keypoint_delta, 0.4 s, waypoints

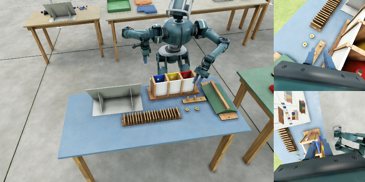R 19 892 1273, -1 100 0, -15 0 99, 24. L 413 1020 1117, -45 82 -37, -48 13 87, 30. Base. Camera 1203, -4 69 72, 100 5 0

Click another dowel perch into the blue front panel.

L513568478479482492491495499 B500500500
